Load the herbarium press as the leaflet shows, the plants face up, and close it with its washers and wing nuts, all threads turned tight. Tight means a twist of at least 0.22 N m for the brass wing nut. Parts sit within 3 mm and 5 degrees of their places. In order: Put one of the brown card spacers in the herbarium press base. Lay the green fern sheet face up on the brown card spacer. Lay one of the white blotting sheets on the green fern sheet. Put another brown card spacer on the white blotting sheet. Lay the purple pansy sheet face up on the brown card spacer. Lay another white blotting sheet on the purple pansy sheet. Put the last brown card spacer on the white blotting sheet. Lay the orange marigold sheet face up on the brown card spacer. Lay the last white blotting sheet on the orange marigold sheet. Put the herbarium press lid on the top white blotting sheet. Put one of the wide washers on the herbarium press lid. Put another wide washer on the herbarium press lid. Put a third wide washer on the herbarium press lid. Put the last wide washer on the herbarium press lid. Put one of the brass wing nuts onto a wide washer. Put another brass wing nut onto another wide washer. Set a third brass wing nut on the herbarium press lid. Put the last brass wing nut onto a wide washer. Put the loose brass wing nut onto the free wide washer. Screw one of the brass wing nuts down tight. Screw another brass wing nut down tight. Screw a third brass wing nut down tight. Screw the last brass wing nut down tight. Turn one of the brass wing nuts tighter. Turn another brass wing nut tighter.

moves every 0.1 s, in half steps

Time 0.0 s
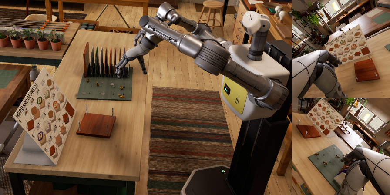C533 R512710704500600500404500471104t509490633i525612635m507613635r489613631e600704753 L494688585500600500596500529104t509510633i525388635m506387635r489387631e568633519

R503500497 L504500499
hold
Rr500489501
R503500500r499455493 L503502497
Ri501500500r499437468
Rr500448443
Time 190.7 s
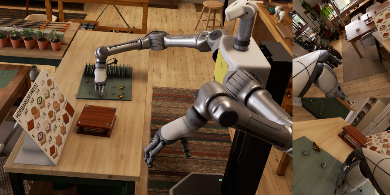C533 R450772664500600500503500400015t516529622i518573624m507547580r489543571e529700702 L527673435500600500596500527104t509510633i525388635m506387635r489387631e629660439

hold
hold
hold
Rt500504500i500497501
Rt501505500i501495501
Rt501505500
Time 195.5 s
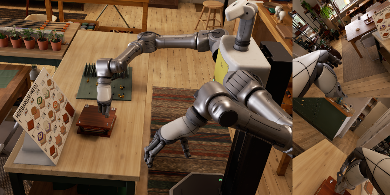C533 R466742574500600500503500400004t517537623i519566624m507548573r489545565e512690672 L527673435500600500596500527104t509510633i525388635m506387635r489387631e629659439

R504502502
hold
hold
R501508504
R501518504
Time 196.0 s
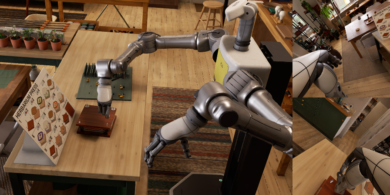C533 R466743574500600500503500400004t517537623i519566624m507548573r489545565e512690672 L527673435500600501596500527104t509510633i525388635m506387635r489387631e629660439

R501530501
R503536500e502512493
R503536503e503510497
R503532503
R503524503
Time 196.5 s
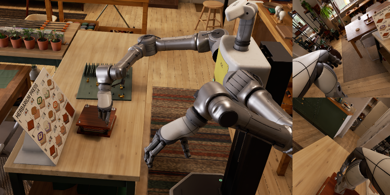C533 R466751574500600500503500400004t517537623i519566624m507548573r489545565e513694671 L527673435500600500596500527104t509510633i525388635m506387635r489387631e629659439

R501516501
R501512501
R503508503
R503504503
hold
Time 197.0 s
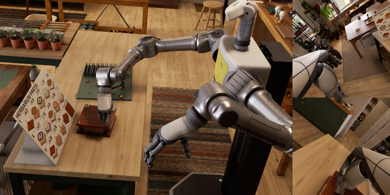C533 R466755574500600500503500400004t517537623i519566624m507548573r489545565e513696671 L527673435500600500596500527104t509510633i525388635m506387635r489387631e629659439

hold
R501506501
R501512501
R504514502
R504512502
R501508501
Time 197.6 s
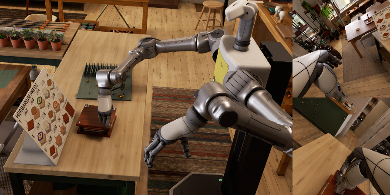C533 R467757574500600500503500400004t517537623i519566624m507548573r489545565e513697671 L527673435500600501596500527104t509510633i525388635m506387635r489387631e629659439

hold
hold
hold
Rt500502499i500498499
R501496501t500499500i500499500
R501490501i500501500
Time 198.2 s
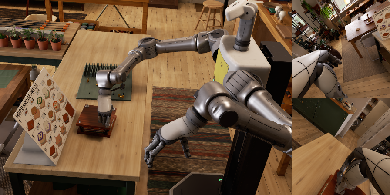C533 R466757574500600500503500400005t517536623i518566624m507548573r489545565e513697671 L527673435500600500596500527104t509510633i525388635m506387635r489387631e629659439

R501480504t500499500
R501460513499506501500t500496500i500503500m500500502r500500502
R499444528499512499500t499494500i499506500m500499505r500499504
R493442565499526499500t499493499i499507500m500499505r500499505
R486450599500538500500i499504500m500500504r500499504e526460591
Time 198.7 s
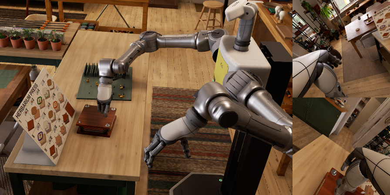C533 R465745584500600499488499401014t516530623i518573624m507547578r489544569e515692679 L527673435500600501596500527104t509510633i525388635m506387635r489387631e629659439

R484466623500542500500i500501500m500500503
R481482631500540500500i500499500
R480494632499538499500r500500501
R480502632500534497500
R478508631501532499500e548482568
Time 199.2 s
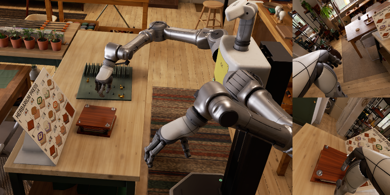C533 R459741616500600499456499410016t516528622i518573624m507547580r489543571e528687705 L527673435500600501596500527104t509510633i525388635m506387635r489387631e629660439

R478514631501532501500
R480518632500532500500
R478520634500530500500
R478524634500530500500
R478524631501532501500t500501500
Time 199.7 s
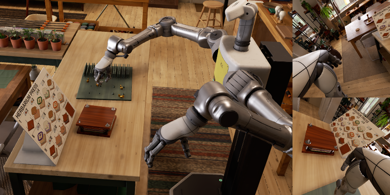C533 R453746652500600499432499427016t516528622i518573624m507547580r489543571e542685721 L527673435500600501596500527104t509510633i525388635m506387635r489387631e629660439

R480526630503534500500e536490529
R480530630501534499500
R480532627500534500500
R480532621501536501500
R482530606501536501500
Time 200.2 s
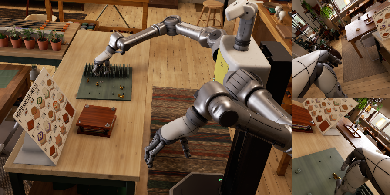C533 R446754690500600499410500456015t516529622i518573624m507547580r489543571e550685727 L527673435500600500596500527104t509510633i525388635m506387635r489387631e629659439

R485530586501534501500
R490536559501524501500
R496544534501514501500
R497540514501506501500
R501532504
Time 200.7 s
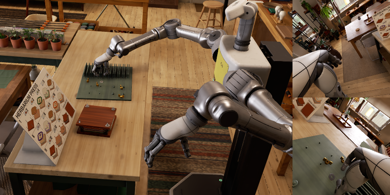C533 R444764702500600499404500471015t516529622i518573624m507547580r489543571e551690727 L527673435500600500596500527104t509510633i525388635m506387635r489387631e629659439

R503518500
R501506499500500500500
hold
R501500499
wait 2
R502506496
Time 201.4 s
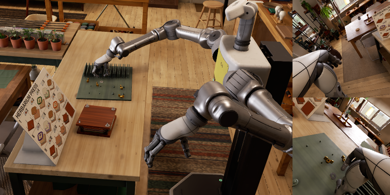C533 R444765702500600499404500471015t516529622i518573624m507547580r489543571e551692727 L527673435500600500596500527104t509510633i525388635m506387635r489387631e629659439

R502514490
R503522486
R505526487503500500500e494506494
R504524490
R502518496
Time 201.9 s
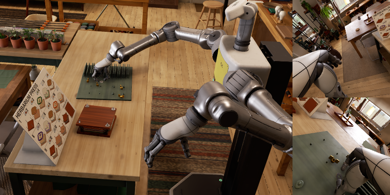C533 R444771698500600501404500471015t516529622i518573624m507547580r489543571e550694725 L527673435500600500596500527104t509510633i525388635m506387635r489387631e629660439

R503514500
R503510500
hold
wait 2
Rt500503500i500497500
Rt501505500i501495500
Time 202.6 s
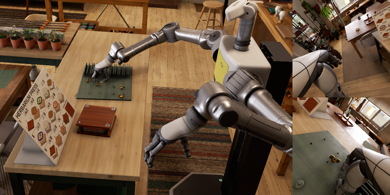C533 R444772698500600500404500471013t516530622i518571623m507547580r489543571e550695725 L527673435500600500596500527104t509510633i525388635m506387635r489387631e629660439

hold
Rt501505500i501496500
Rt501505500i500496500
Rt501505500i500496501
Rt501505500i500496501
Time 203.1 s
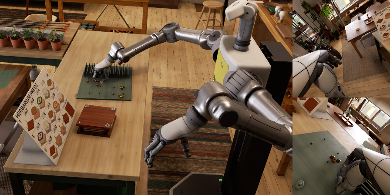C533 R444772698500600500404500471004t517536623i518566624m507547580r489543571e550695725 L527673435500600500596500527104t509510633i525388635m506387635r489387631e629660439

Rt500502499i500499499
Rt501505498i501496498m500500497r500500497
hold
R503502503t501506498i501495498m500500496r500500497
R503500503t500506498m500500497r500500497
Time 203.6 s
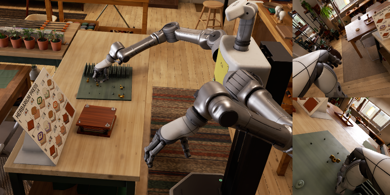C533 R444772698500600500404500471004t517536622i519567623m507547576r489543568e550695725 L527673435500600500596500527104t509510633i525388635m506387635r489387631e629660439

R503494503t500506498m500500497r500500497
R503486500t500506498m500500497r500500497
R503480500t500506498m500500497r500501497
R503478500
R501480501t500506498m500501497r500501498
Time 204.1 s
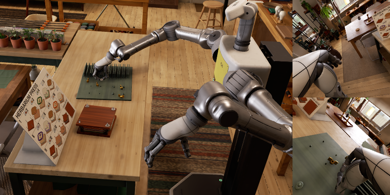C533 R444767698500600501404500471004t517537622i519567623m507547572r489544563e551693726 L527673435500600500596500527104t509510633i525388635m506387635r489387631e629660439

R501482501
R501486501r500501499
hold
hold
hold
hold
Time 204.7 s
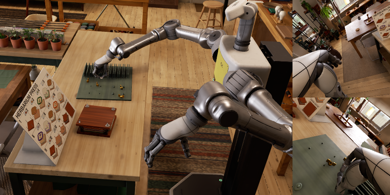C533 R444765699500600501404500471005t517537622i519567623m507548570r489545562e551691726 L527673435500600500596500527104t509510633i525388635m506387635r489387631e629660439

R498484477499494501500
R493466449499486501500
R489454416500480500500
R487448391499476499500
R486450378499476499500e449482463
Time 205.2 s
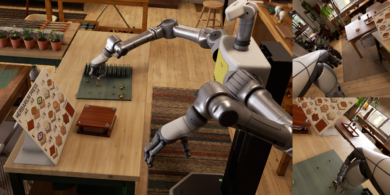C533 R441754678500600500410500456005t517537622i519567623m507548570r489545562e546689723 L527673435500600500596500527104t509510633i525388635m506387635r489387631e629660439

R485458371500476500500e449486458
R485466371500478500500e443494449
R488470371500480500500e445498445
R488472371500480500500e444498438
R488476371499480501500e444502432
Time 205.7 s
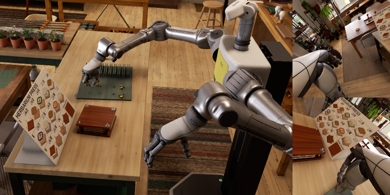C533 R437745642500600500421500439005t517537622i519567623m507548570r489545562e531687709 L527673435500600500596500527104t509510633i525388635m506387635r489387631e629659439

R489480370499480501500e442498425
R491482368499480501500
R489480370499480501500
R489480370500478500500
R490482371500478500500
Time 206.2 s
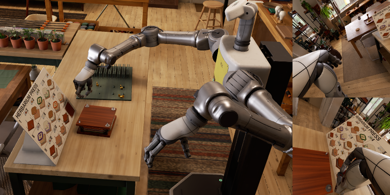C533 R434740609500600500433500426005t517537622i519567623m507548570r489545562e516687686 L527673435500600500596500527104t509510633i525388635m506387635r489387631e629660439

R492484375499478501500
R494484390499478501500e469484400
R497488407499478501500
R499506432499482501500
R501524458499488501500
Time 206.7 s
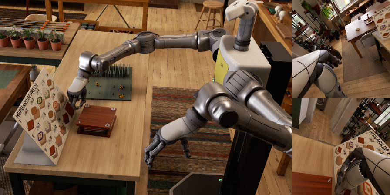C533 R432737580500600500450500414005t517537622i519567623m507548570r489545562e509685661 L527673435500600500596500527104t509510633i525388635m506387635r489387631e629659439

R500530483499494501500
R501528499
R503516503
hold
R504500502
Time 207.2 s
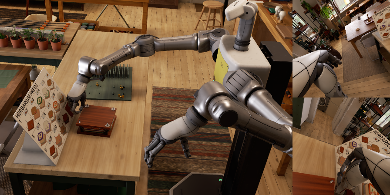C533 R432743578500600499452499412005t517537622i519567623m507548570r489545562e509688658 L527673435500600500596500527104t509510633i525388635m506387635r489387631e629659439

hold
R503502503
R503508503
R504518504
R504530504503500500500
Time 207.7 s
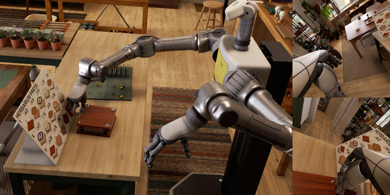C533 R432745578500600500452500412005t517537622i519567623m507548570r489545562e509689658 L527673435500600500596500527104t509510633i525388635m506387635r489387631e629659439

R504536504
R504536502
R504534502
R503526503
R503518503
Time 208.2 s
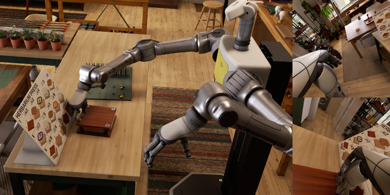C533 R432754578500600501452501412005t517537622i519567623m507548570r489545562e510694657 L527673435500600500596500527104t509510633i525388635m506387635r489387631e629659439

R503510503
R503506503
hold
hold
hold
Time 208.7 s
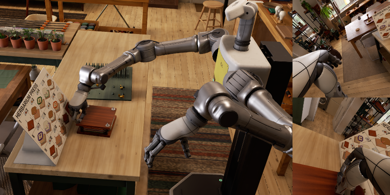C533 R432755578500600501452501412005t517537622i519567623m507548570r489545562e510695656 L527673435500600501596500527104t509510633i525388635m506387635r489387631e629659439

R503506503
R501512501
R503514500
R504512502
R503508503
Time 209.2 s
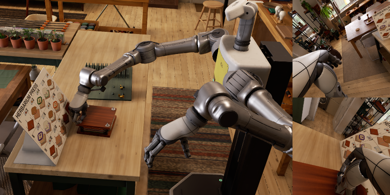C533 R432758578500600501452501412005t517537622i519567623m507548570r489545562e511696656 L527673435500600501596500527104t509510633i525388635m506387635r489387631e629659439

hold
hold
Rt500504499i500495499
Rt500501500i500498500
Rt500499500i500501500
hold
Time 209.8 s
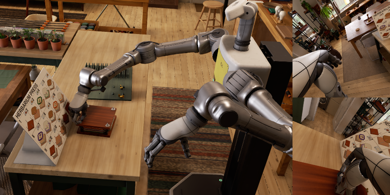C533 R432758578500600501452500412005t517536623i518567624m507548570r489545562e511697656 L527673435500600500596500527104t509510633i525388635m506387635r489387631e629659439

Rt500499500i500502500
Rt499495500i499504500m500499504r500499503
Rt499493500i499506500m500500506r500499506
Ri499504500m500500507r500499506
Rm499500506r500499505
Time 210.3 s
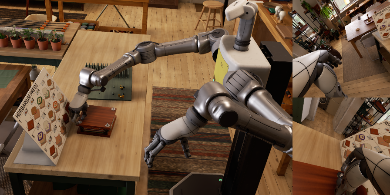C533 R432758578500600501452501412013t516531623i518572624m507547574r489544566e511697656 L527673435500600500596500527104t509510633i525388635m506387635r489387631e629659439

Rr500499503
R503498503m500500502r500500502
R503496503m500500501
R501490501m500500501r500500501e496486496
R501476501e494476500
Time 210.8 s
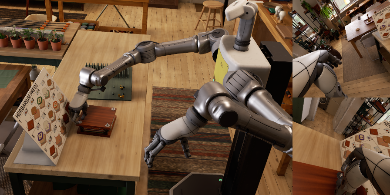C533 R432757578500600501452501412015t516529623i517573624m507547579r489544571e510696656 L527673435500600500596500527104t509510633i525388635m506387635r489387631e629659439

R503464503
R504466502
R504472502
R503484503
hold
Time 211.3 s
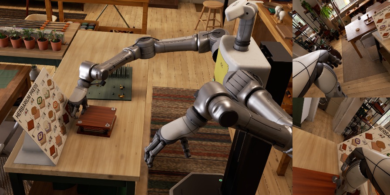C533 R432749578500600501452500412015t516529623i517573624m507547580r489543571e510691658 L527673435500600501596500527104t509510633i525388635m506387635r489387631e629660439

hold
hold
Rt500499501i500501502
Rt498493506i498510508
Rt495480512i498524512
Rt494468509i499529508
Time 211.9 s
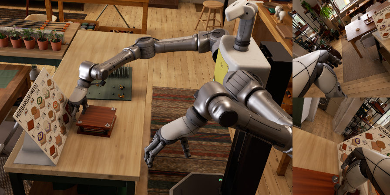C533 R432749578500600501452501412030t514520630i515586633m507547580r489543571e510691658 L527673435500600500596500527104t509510633i525388635m506387635r489387631e629660439

Rt495471503i501523502
Rt497482499i501515498
Rt499493499
Rt499497499i500503499
hold
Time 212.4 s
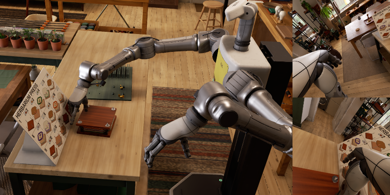C533 R432749578500600501452501412072t509491633i516612634m507547580r489543571e510691658 L527673435500600500596500527104t509510633i525388635m506387635r489387631e629660439

hold
Rt500499500
hold
Rt500501501i500498501
R504492516500506500500t501507501i500491501
R503480538500516500500t502511501i500488501
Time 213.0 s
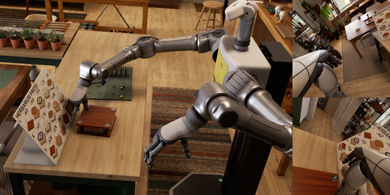C533 R432748580500600501449501414067t509493634i516605636m507547580r489543571e510691659 L527673435500600501596500527104t509510633i525388635m506387635r489387631e629660439

R501470571500526500500i500488500
R499466600497532500500i500490500
R497472619497534500500t501504499i500490500
R497484624500534500500t501507499i500490500e526486586
R496494623501530499500t502510500i500489500e528484576
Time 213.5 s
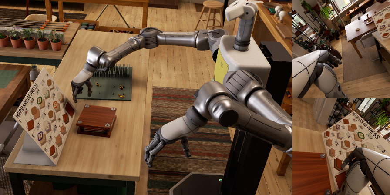C533 R431741609500600500426500433045t511506634i516588635m507547580r489543571e515688683 L527673435500600500596500527104t509510633i525388635m506387635r489387631e629660439

R496500623501528499500t502510500i500489500
R495504626500528500500t502510500i500489500
R495508626500528500500t502510500i500489500
R494512624500526500500t501509500i500489500
R493514626500526500500t501508500i500490500e530494546
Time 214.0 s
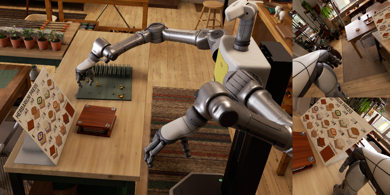C533 R429742640500600500412500453023t514520634i516572636m507547580r489543571e525688702 L527673435500600501596500527104t509510633i525388635m506387635r489387631e629660439

R494516624500526500500t501508500i500495500
R496518623500526500500t501509500i500496500
R493520623500528500500t501510500i500498500
R491522624500528500500t500501500i501495499
R493524620501530501500t500504499i501493498m500500497r500500497
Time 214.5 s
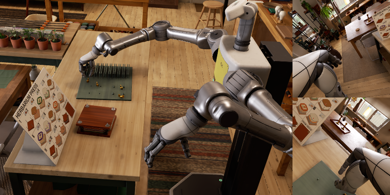C533 R426748677500600499402500480008t515531634i517564635m507547580r489543571e534688712 L527673435500600501596500527104t509510633i525388635m506387635r489387631e629660439

R492524613501530501500t500501500i500501500m500500501r500500501e512502513
R492524602500530500500t500503501m500500501r500500501
R494522586500530500500t500499501i500503501
R496530562501526501500t500504499i500496499m500500499r500500499
R498538538501516501500t500502500i499501500m500500501r499500500
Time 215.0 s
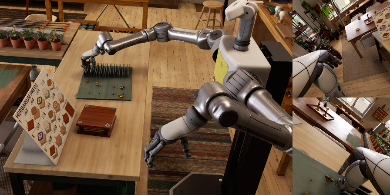C533 R424754699500600499400500504006t516534634i517564635m507547580r489543571e536691714 L527673435500600500596500527104t509510633i525388635m506387635r489387631e629660439

R498540518503508500500m500500501r500500501
R500532506r500500501
R503522500i500501500
Rm500500499
hold
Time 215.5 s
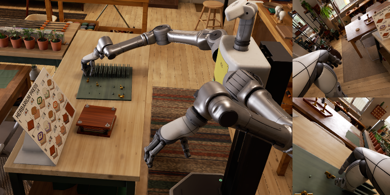C533 R424761702500600500400500508005t516535635i517565635m507547581r489543572e536695713 L527673435500600500596500527104t509510633i525388635m506387635r489387631e629660439

hold
R501502499
R499506496
R499510493499500501500
R499516493
R500520492
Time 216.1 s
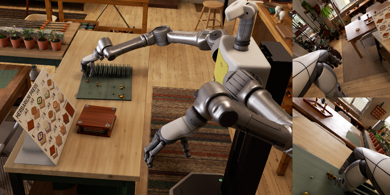C533 R423763700500600500400500508005t516535635i517565635m507547580r489543572e535696711 L527673435500600500596500527104t509510633i525388635m506387635r489387631e629660439

R500520494500498500500
R501518499
R501514501
R501510501
hold
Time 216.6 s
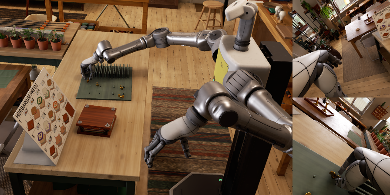C533 R423767700500600500400500507005t516535635i517565635m507547580r489543572e534698710 L527673435500600500596500527104t509510633i525388635m506387635r489387631e629660439

hold
hold
Rt501505500i500498501
Rt501506500i500497501
Rt501506500i500495500
Rt501506500i501493500
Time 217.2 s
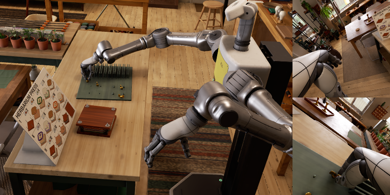C533 R423767700500600500400500507000t517541635i517562636m507547580r489543572e534699710 L527673435500600500596500527104t509510633i525388635m506387635r489387631e629660439

Rt501505500i501493500
Rt500502499i500496499
Rt500507497i501493497m500500499r500500498
Rt501512495i502489495m500500496r500500497
R503500500t501514495i502487495r500500497
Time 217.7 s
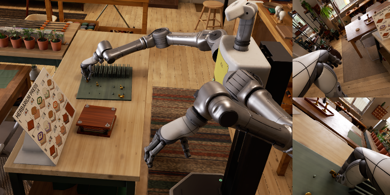C533 R423767700500600500400500507000t517544634i518559636m507547577r489543570e534699710 L527673435500600500596500527104t509510633i525388635m506387635r489387631e629660439

R503494500t501513496m500500497r500500497
R503490503t501512496m500500497r500500497
R501486501t501512496m500500497r500500497
R503480500t501512496m500500497r500500497
R503476500t501512496m500500497r500501497
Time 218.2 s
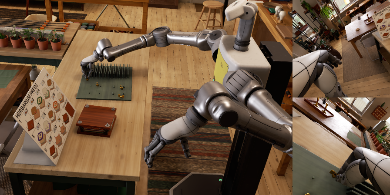C533 R423763700500600500400500507000t517544634i517559636m507547573r489543565e535697711 L527673435500600500596500527104t509510633i525388635m506387635r489387631e629660439

R503474503t501512496m500500497r500501497e498480504
R503476500t501512496m500500497r500501497e498476504
R503484500t501512496m500500497e496486501
R501494501t501512496m500501497r500501498
R501498501t501512496r500502499
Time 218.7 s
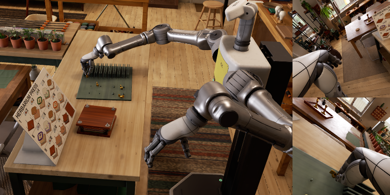C533 R423759699500600500400500507000t517544634i517559636m507548569r489545561e535693712 L527673435500600500596500527104t509510633i525388635m506387635r489387631e629660439

Rt501512496
Rt501512496
R505498487500494500500t501512496
R507490463500484500500t501512496
R509482431500474500500t501512496
R512474403500466500500t501512496
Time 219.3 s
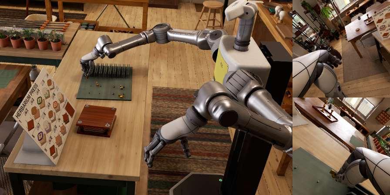C533 R424756691500600500400500496000t517544634i517559636m507549568r489547561e535692713 L527673435500600500596500527104t509510633i525388635m506387635r489387631e629660439

R516468386500464500500t501512496
R517468379500466500500t501512496e482478484
R516468377499468499500t501512496
R516468380499470499500t501512496
R517468379499470499500t501512496
